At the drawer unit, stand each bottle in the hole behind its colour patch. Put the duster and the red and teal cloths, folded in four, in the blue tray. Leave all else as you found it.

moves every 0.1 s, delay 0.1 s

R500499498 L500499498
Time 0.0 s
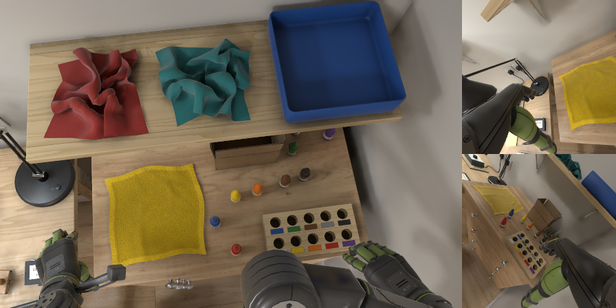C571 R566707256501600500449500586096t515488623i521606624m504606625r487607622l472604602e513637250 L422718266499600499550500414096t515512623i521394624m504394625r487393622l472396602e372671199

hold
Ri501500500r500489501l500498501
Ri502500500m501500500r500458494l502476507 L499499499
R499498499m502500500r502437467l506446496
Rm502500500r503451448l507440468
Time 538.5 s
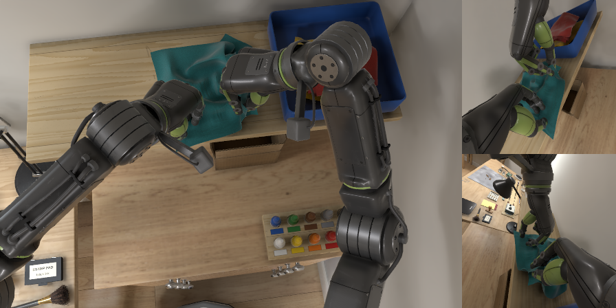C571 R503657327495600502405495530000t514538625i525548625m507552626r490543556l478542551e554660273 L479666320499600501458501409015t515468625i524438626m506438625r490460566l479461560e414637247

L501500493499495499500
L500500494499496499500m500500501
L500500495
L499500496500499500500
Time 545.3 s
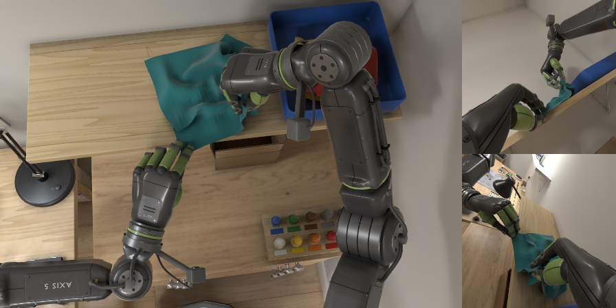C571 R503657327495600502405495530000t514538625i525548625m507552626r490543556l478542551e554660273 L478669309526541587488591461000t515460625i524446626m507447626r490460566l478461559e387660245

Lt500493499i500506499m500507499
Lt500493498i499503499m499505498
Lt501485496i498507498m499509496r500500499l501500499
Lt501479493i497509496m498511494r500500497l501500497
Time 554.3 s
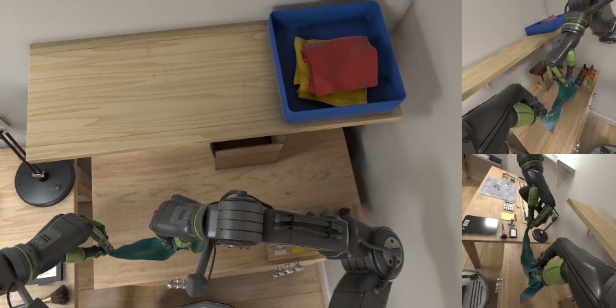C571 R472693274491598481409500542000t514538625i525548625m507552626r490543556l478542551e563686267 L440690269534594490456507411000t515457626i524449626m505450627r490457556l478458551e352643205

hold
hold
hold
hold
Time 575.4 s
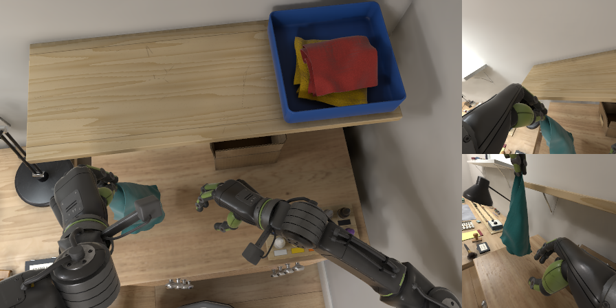C571 R489709289454587484440483578036t515521625i524572626m507572625r490541566l479539559e589695241 L448664292512594532561518423000t515457625i524449626m505451626r490457556l478458551e392608219

L499500494500519502500
L498500494500519502500
L498500494500519502500
L499500494500518502500
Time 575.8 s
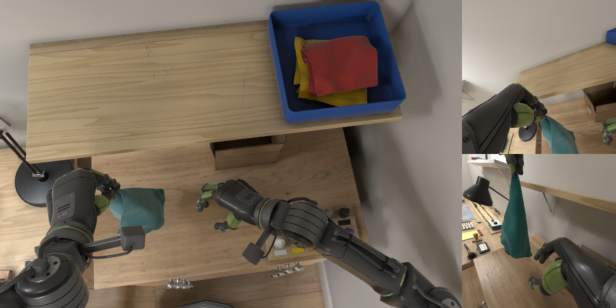C571 R489709289454587484440483578036t515521625i524572626m507572625r490541566l479539559e589695241 L448664290517595527536519409000t515457625i524449626m505451626r490457556l478458551e382612216

L499500493501518502500
L499500493501519501500
L498501493501519501500e482513493
L498501493502518501500
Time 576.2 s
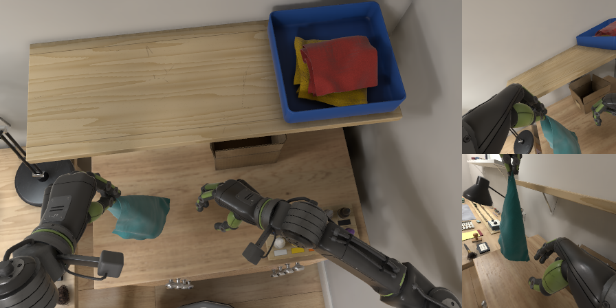C571 R489709289454587484440483578036t515521625i524572626m507572625r490541566l479539559e589695241 L448665288521595522509520403000t515457625i524450626m505451626r490457556l478458551e373618214

L499500493502518502500
L499500493502519502500
L499500494502519501500
R499500499 L499501494502518501500
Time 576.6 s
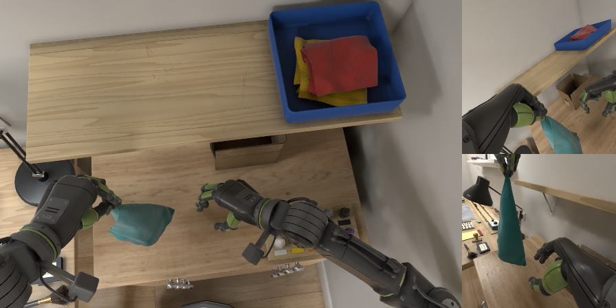C571 R489709289454587484440483578036t515521625i524572626m507572625r490541566l479539559e589695241 L448666285524595518481522404000t515457625i524450626m505451626r490457556l478458551e367623211

R498500499499499501500 L499501493502518502500
R498501499497498502500 L499501493502519502500
R497502499497498502500 L500501493502519501500
R496503500496498502500 L500501494502519501500
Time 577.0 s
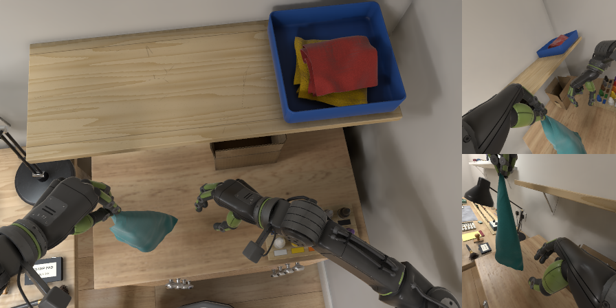C571 R489709289453586481439483578036t515521625i524572626m507572625r490541566l479539559e589696241 L448666283526596513455524414000t515457625i524450626m505451626r490457556l478458551e362631211

R496503500495497502500 L499501493501519502500e496515506
R496504500495496502500 L499501493501519502500
R495504500494496502500 L500501493502519501500
R495504501494497503500 L500501494502518500500
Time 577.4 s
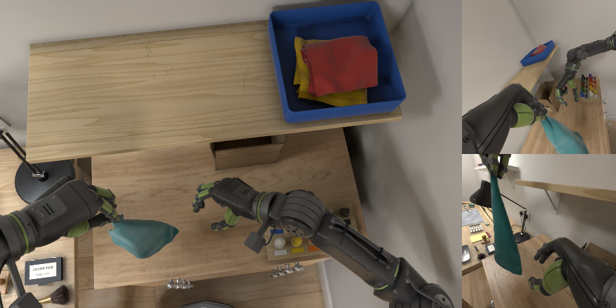C571 R487711289451583473436487576036t515521625i524572626m507572625r490541566l479539559e587698243 L448667280527596507432524431000t515457625i524450626m505451626r490457556l478458551e359638214

R495504501494497503500 L499501494502518500500
R495505500494497503500 L499502493501519500500
R495504500495496502500 L500502493501519500500
R496504500495496502500 L501501493501519500500e506511513
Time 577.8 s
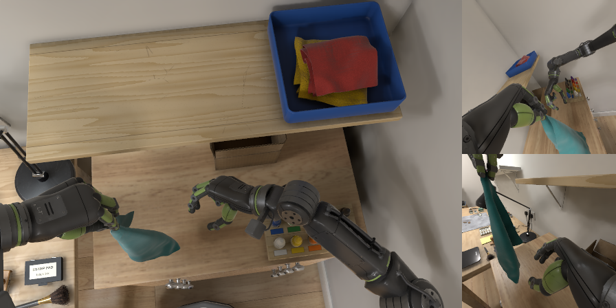C571 R485713289449578463433491574036t515521625i524572626m507572625r490541566l479539559e583701244 L448668277528596501416526453000t515457625i524450626m505451626r490457556l478458551e359646218

R496504500494497503500 L500501493501519500500e507509513
R495505500494497503500 L500501493501519500500e508508513
R495505500495497502500 L501502493501519500500
R495504501495497502500 L500501493502519500500
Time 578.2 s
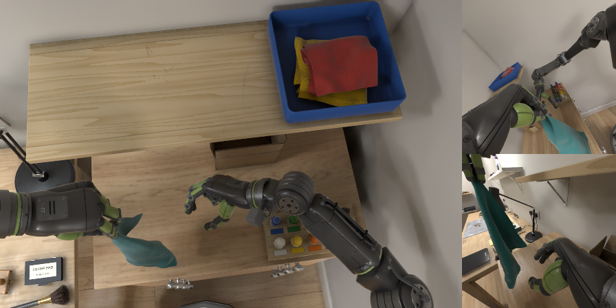C571 R483715289448572454429494571036t515521625i524572626m507572625r490541566l479539559e580703246 L449669275528596494406526479000t515457625i524450626m505451626r490457556l478458551e362650223

R495504501494496503500 L500502493501518500500
R495504500494496503500 L500501494501518499500
R496504500495497502500 L501501494501517499500
R497503500496498501500 L501501494501514500500
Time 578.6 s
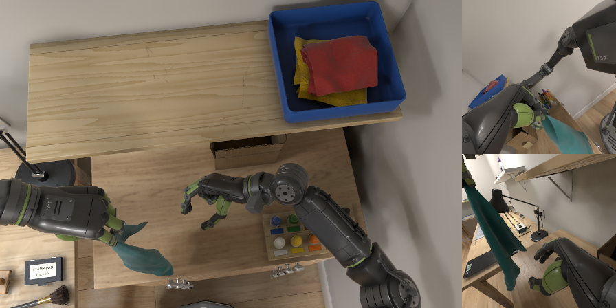C571 R481717290448566445426498567036t515521625i524572626m507572625r490541566l479539559e576706248 L449670272527596489404528506000t515457625i524450626m505451626r490457556l478458551e366654229

R497502499497498501500 L500500495501510501500
R498501499498499501500 L500500496500507500500
L500500497500505500500
R499499499
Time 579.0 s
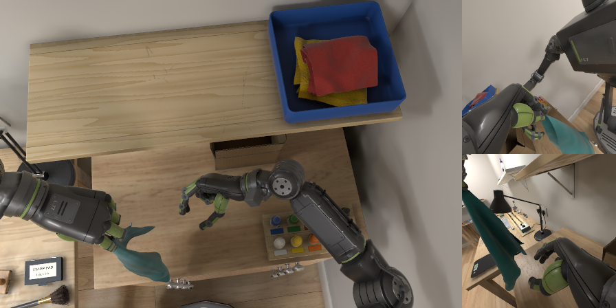C571 R480719290449562441424500565036t515521625i524572626m507572625r490541566l479539559e573708249 L449670271525596485406528522000t515457625i524450626m505451626r490457556l478458551e369655233

R499499499500500500500
hold
hold
hold
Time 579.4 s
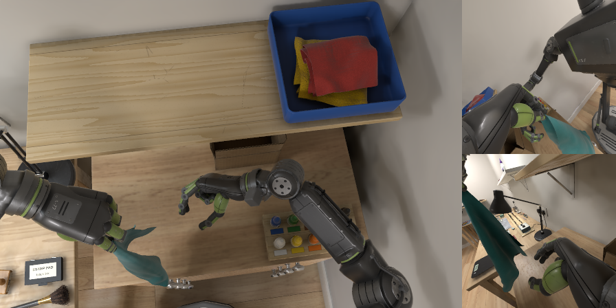C571 R480719290449562440424500565036t515521625i524572626m507572625r490541566l479539559e573708249 L449670270524596485407527524000t515457625i524450626m505451626r490457556l478458551e370655233

hold
hold
hold
hold
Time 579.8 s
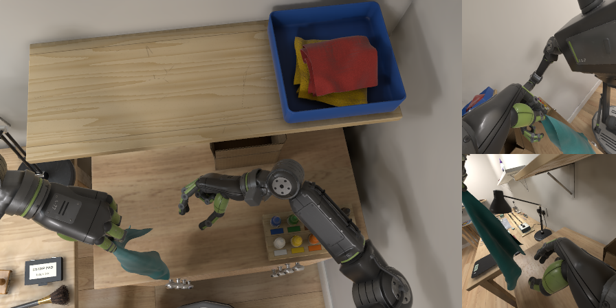C571 R480719290449562440424500565036t515521625i524572626m507572625r490541566l479539559e573708249 L449670270524596485407527524000t515457625i524450626m505451626r490457556l478458551e370655233

hold
hold
hold
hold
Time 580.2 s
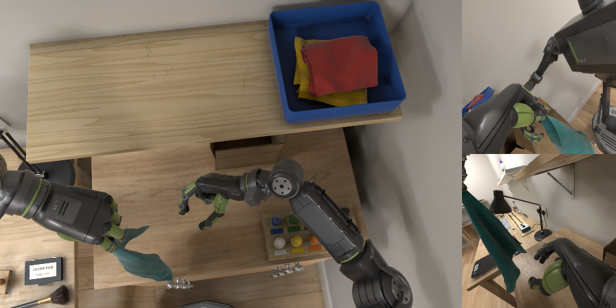C571 R480719290449562440424500565036t515521625i524572626m507572625r490541566l479539559e573708249 L449670270524596485407527524000t515457625i524450626m505451626r490457556l478458551e370655233

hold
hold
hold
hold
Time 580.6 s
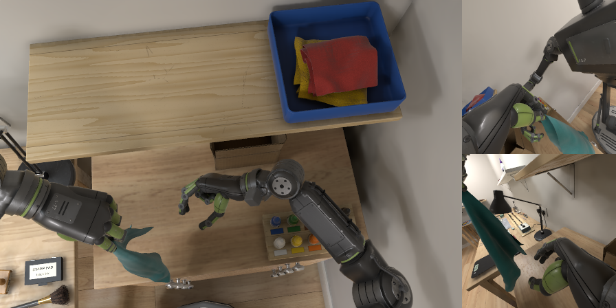C571 R480719290449562440424500565036t515521625i524572626m507572625r490541566l479539559e573708249 L449670270524596485407527524000t515457625i524450626m505451626r490457556l478458551e370655233

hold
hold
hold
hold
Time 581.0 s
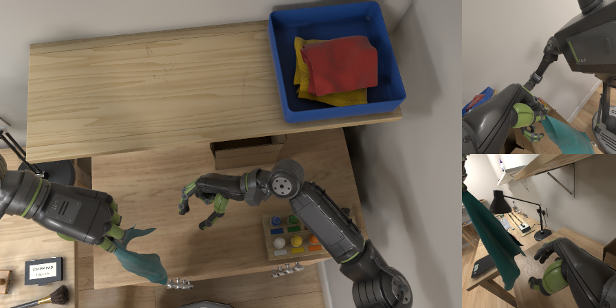C571 R480719290449562440424500565036t515521625i524572626m507572625r490541566l479539559e573708249 L449670270524596485407527524000t515457625i524450626m505451626r490457556l478458551e370655233

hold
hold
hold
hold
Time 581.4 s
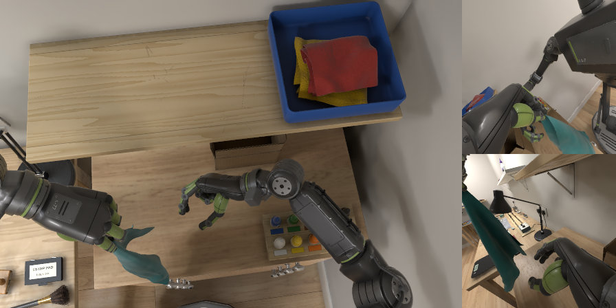C571 R480719290449562440424500565036t515521625i524572626m507572625r490541566l479539559e573708249 L449670270524596485407527524000t515457625i524450626m505451626r490457556l478458551e370655233

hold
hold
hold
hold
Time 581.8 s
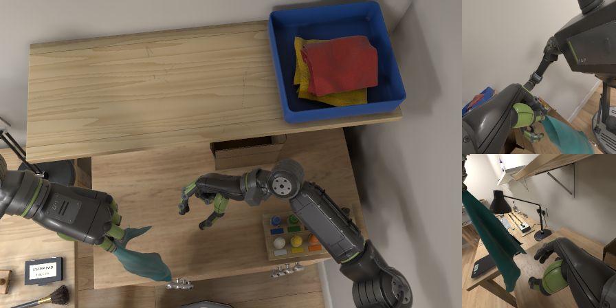C571 R480719290449562440424500565036t515521625i524572626m507572625r490541566l479539559e573708249 L449670270524596485407527524000t515457625i524450626m505451626r490457556l478458551e370655233

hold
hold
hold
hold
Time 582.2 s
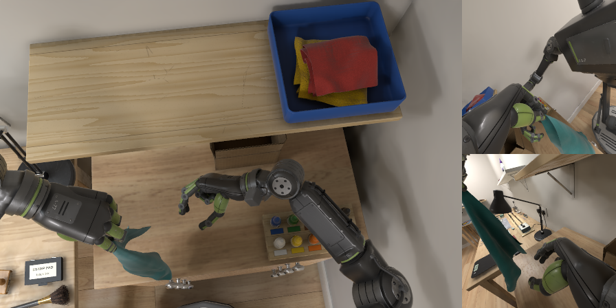C571 R480719290449562440424500565036t515521625i524572626m507572625r490541566l479539559e573708249 L449670270524596485407527524000t515457625i524450626m505451626r490457556l478458551e370655233

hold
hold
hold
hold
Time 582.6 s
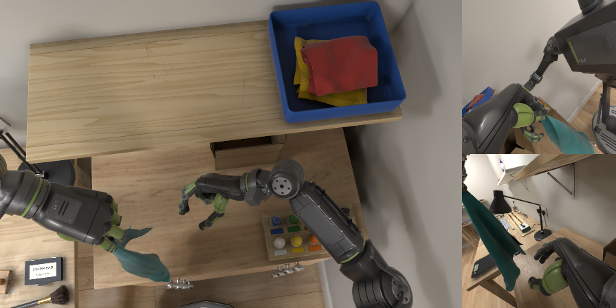C571 R480719290449562440424500565036t515521625i524572626m507572625r490541566l479539559e573708249 L449670270524596485407527524000t515457625i524450626m505451626r490457556l478458551e370655233

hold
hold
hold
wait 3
R499499499499500501500t500502500i500499500
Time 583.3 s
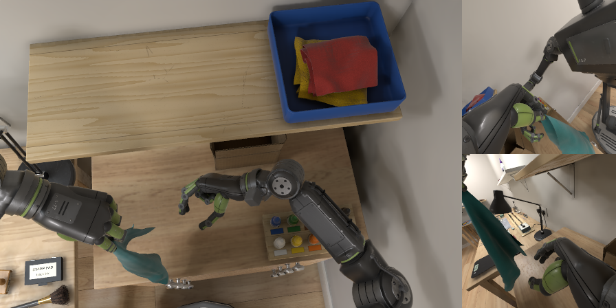C571 R480719290449562440424500565036t515521625i524572626m507572625r490541566l479539559e573708249 L449670270524596485407527524000t515457625i524450626m505451626r490457556l478458551e370655233

R498499499499501501500t500506499i500497500m500498500r500500499l500500499
R496500498498503501500t500503500m500497500r500499500l500500501
R495501498498504502500t500504499i500497499r500500499l500501500
R494502498497505503500t500499500i500499500r500500501l500500501
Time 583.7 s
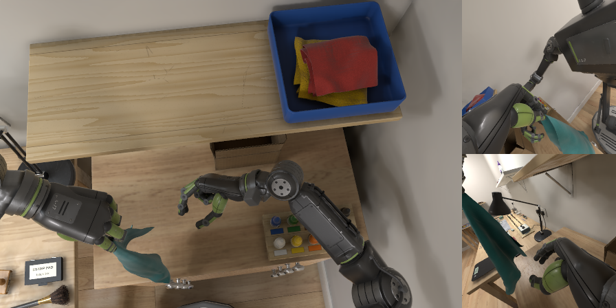C571 R479719290446559440426500567029t515525624i524570626m507570625r490540566l479539560e573708249 L449670271524596485407527524000t515457625i524450626m505451626r490457556l478458551e370655233

R493502498496505503500
R492502498495506503500e500503497
R492502499495506504500e500503497
R492502499495506504500
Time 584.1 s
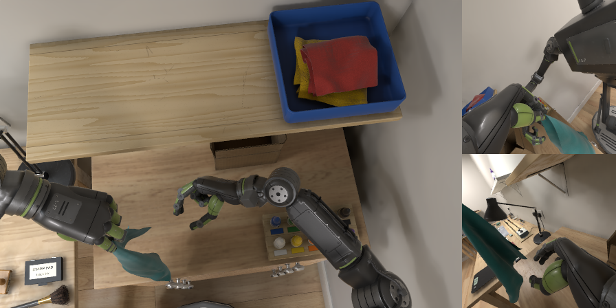C571 R475720290439553441432501573029t515525624i524569626m507569625r490540567l479539560e573710247 L449670270524596485407527524000t515457625i524450626m505451626r490457556l478458551e370655233

R491502498496507503500r500500499
R491502498496507503500
R492502498496506504500
R492502498495506504500
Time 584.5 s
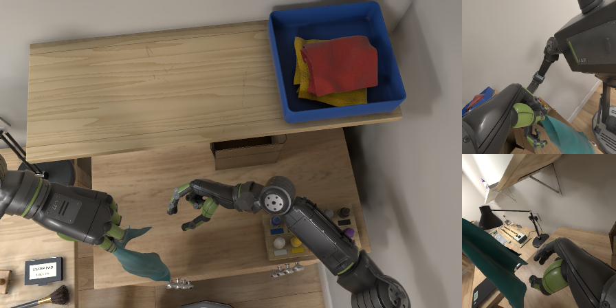C571 R472721290430546445439503579030t515524624i524569626m507569625r490540566l479539560e574712245 L449670270524596485407527524000t515457625i524450626m505451626r490457556l478458551e370655233

R491502498495507504500
R491502498496506503500
R491503497496506503500
R491503498495507504500
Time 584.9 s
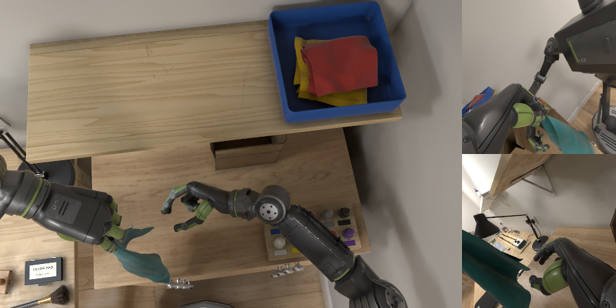C571 R468722290423538448446505584030t515524624i524569626m507569625r490540566l479539560e573715243 L449670270524596485407527524000t515457625i524450626m505451626r490457556l478458551e370655233

R491503497495506504500
R488503495497504503500
R485504492498503501500
R483505490
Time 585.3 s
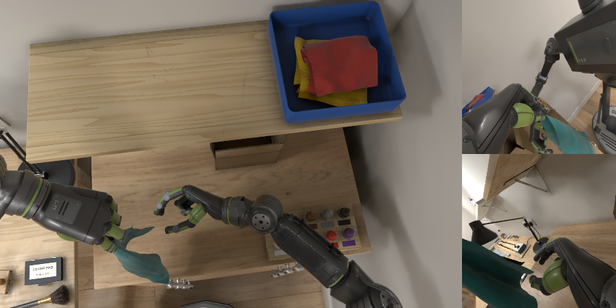C571 R463724288418531453453508588030t515524624i524569626m507569625r490540566l479539560e572718241 L449670270524596485407527524000t515457625i524450626m505451626r490457556l478458551e370655233

R482505489500501500500
R484504490
R487503492
R492502495
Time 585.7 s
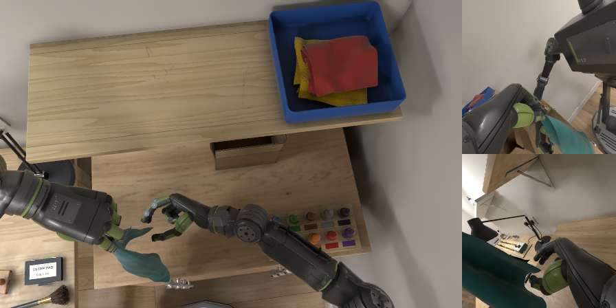C571 R456726285417531453454509588030t515524624i524569626m507569625r490540566l479539560e569720241 L449670270524596485407527524000t515457625i524450626m505451626r490457556l478458551e370655233

R495501496
hold
R499500498
hold
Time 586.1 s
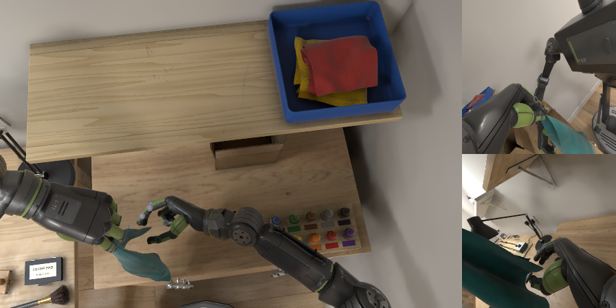C571 R454727284417531453454509588030t515524624i524569626m507569625r490540566l479539560e567721241 L449670270524596485407527524000t515457625i524450626m505451626r490457556l478458551e370655233

R500499499
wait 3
R500497499t500504500i500494500m500495500
R500495499
Rt500504500i500494500m500495500
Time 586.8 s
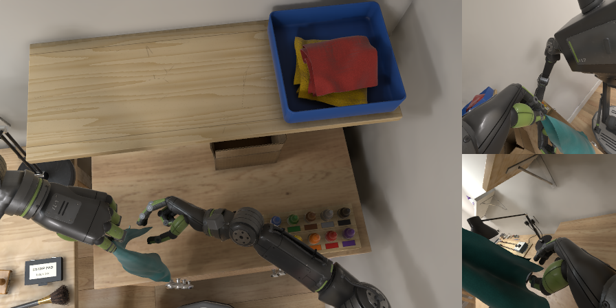C571 R454727284417531453454509588027t515525624i524568626m507568625r490540566l479539560e567721241 L449670270524596485407527524000t515457625i524450626m505451626r490457556l478458551e370655233

Rt500504500i500494500m500495500
Rt500504500i500494500m500495500
Rt500504500i500494500m500495500
Rt500504500i500494500m500495500
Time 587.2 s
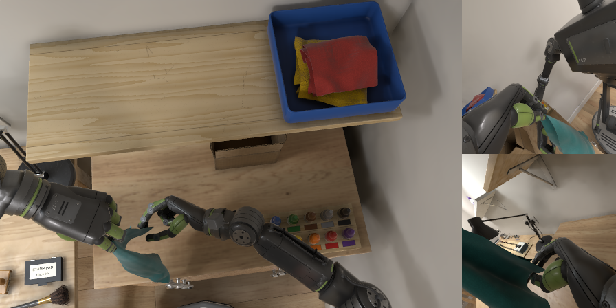C571 R454726284417531454454509588014t515531624i524559626m507561625r490540566l479539560e568721242 L449670270524596485407527524000t515457625i524450626m505451626r490457556l478458551e370655233

Rt500504500i500494500m500495500
Rt500504500i500495499m500495500
Rt500504500m500495500
Rt500504500m500495500
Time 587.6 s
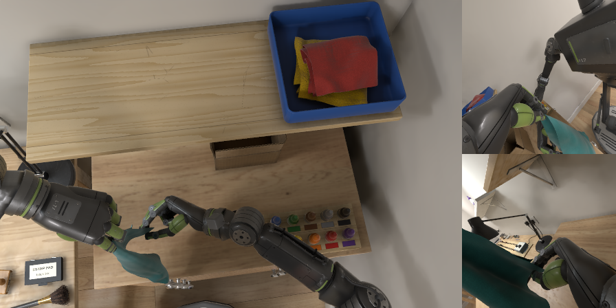C571 R454726284417531454454509588003t515535624i524552626m507555625r490540566l479539560e568721241 L449670270524596485407527524000t515457625i524450626m505451626r490457556l478458551e370655233

Rt500504500i500496500m500494500
Rt500505500m500494500
Rt500506500
Rt500507498i499498499m499495497l500500499
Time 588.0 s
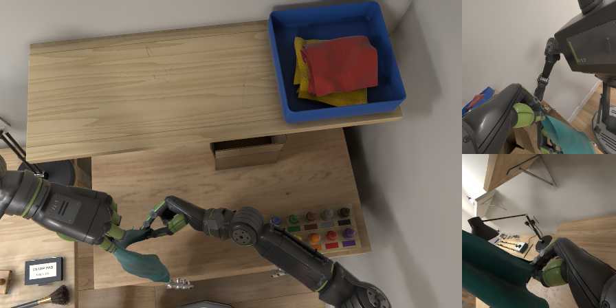C571 R454726284417531453454509588000t515537625i525550625m507550627r490540566l479539560e568721241 L449670270524596485407527524000t515457625i524450626m505451626r490457556l478458551e370655233

Rt500513496i498495499m498492496r500500498l500500498
Rt501518493i497492497m498490494r500500497l501500497
Rt501519493m499490495r500500497
Rr500500497l501501497
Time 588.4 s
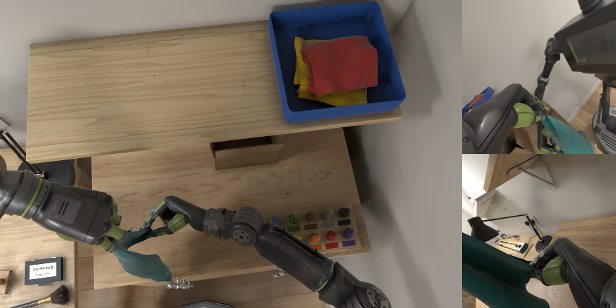C571 R454726284417531453454509588000t515538625i524549625m506549626r490540564l479539558e568721241 L449670270524596485407527524000t515457625i524450626m505451626r490457556l478458551e370655233

Rr500500497
Rr500500497l500500498
Rr500500497l500500498
Rl500500498
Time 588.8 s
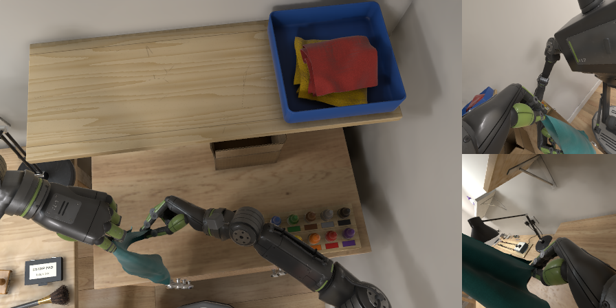C571 R454726284417531453454509588000t516538625i524549625m508549626r490540560l479540555e568721242 L449671270524596485407527524000t515457625i524450626m505451626r490457556l478458551e370655233

Rr500501498l500501498
Rl500501498 B498500500
Rr499501498 B488501500
Rl500501499 B474502500
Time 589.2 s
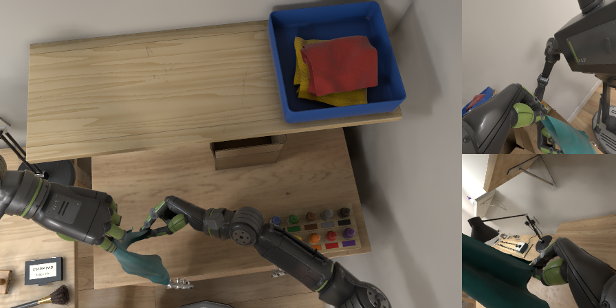C571 R454726283417531453454509588000t516538625i524549625m508549626r491541558l479541552e568721241 L449671270524596485407527524000t515457625i524450626m505451626r490457556l478458551e370655233

Rr499501499l500501499 B465503500
Rr500502499 B466503500
B478502500
hold
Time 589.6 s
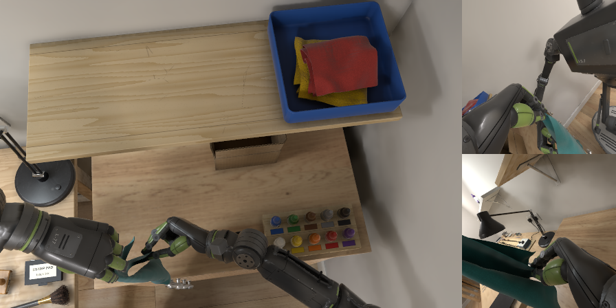C571 R456725269417531454454508588000t516538625i524549625m508549626r490542556l478542551e570721228 L451670256524596485407527524000t515457625i524450626m505451626r490457556l478458551e371655220

hold
hold
hold
hold
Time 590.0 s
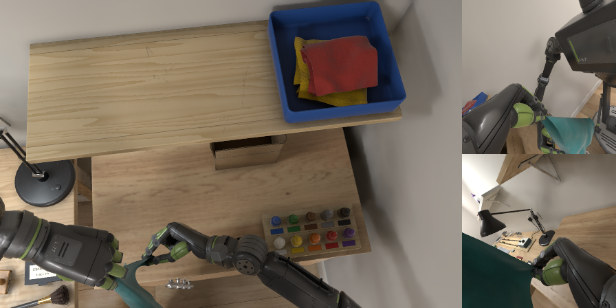C571 R456727270417531453454509588000t516538625i524549625m508549626r490543556l478542551e569721227 L451671257524596484407528524000t515457625i524450626m505451626r490457556l478458551e372655219

hold
hold
hold
hold
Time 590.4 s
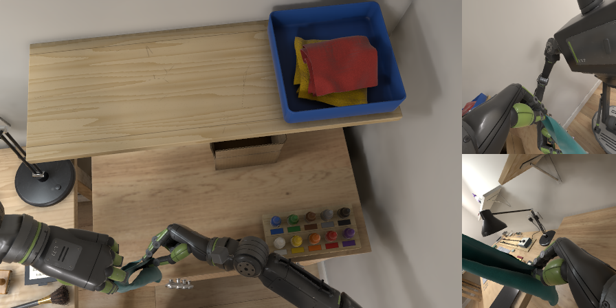C571 R456726268417531454454508588000t516538625i524549625m508549626r490543556l478542551e570721227 L451670255524596485407527524000t515457625i524450626m505451626r490457556l478458551e372655218

hold
hold
hold
L500498497
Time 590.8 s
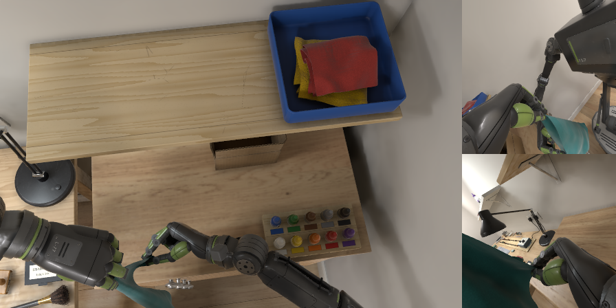C571 R456726269417531453454509588000t516538625i524549625m508549626r490543556l478542551e569721227 L451671256524596485407527524000t515457625i524450626m505451626r490457556l478458551e372655219

hold
hold
hold
hold
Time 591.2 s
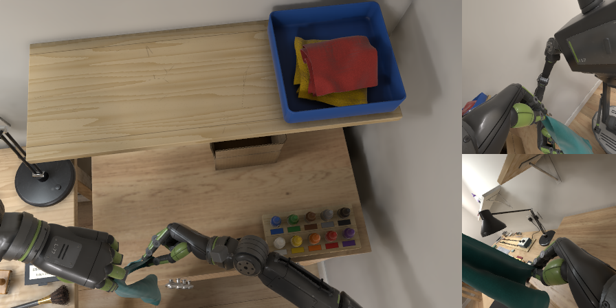C571 R456726269417531454454509588000t516538625i524549625m508549626r490543556l478542551e570721227 L451670256524596485407527524000t515457625i524450626m505451626r490457556l478458551e372655219

hold
hold
hold
hold
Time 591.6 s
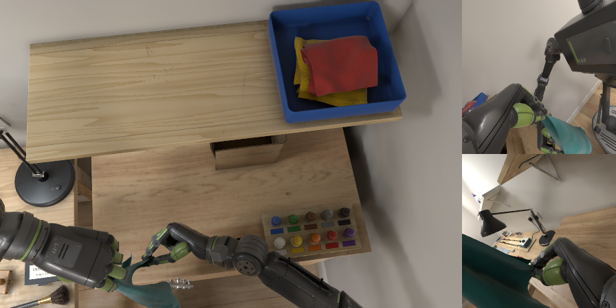C571 R456726269417531453454509588000t516538625i524549625m508549626r490543556l478542551e570721227 L451670256524596485407527524000t515457625i524450626m505451626r490457556l478458551e372655219

hold
hold
R502498500 L499499499
R504497501501500499500 L499499501501500500500
